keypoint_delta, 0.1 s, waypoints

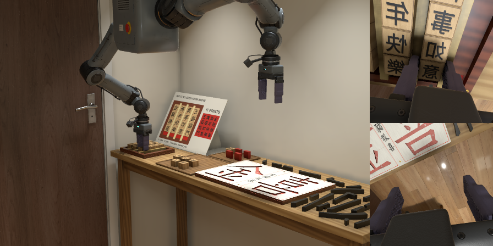R 306 310 2054, 0 100 0, 41 0 -91, 94. L -220 656 2770, 0 100 0, 62 0 -78, 39. Base. Camera 692, 0 19 98, 100 2 0

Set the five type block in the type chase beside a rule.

R500500500 L504478494502499497496499505 B500500500
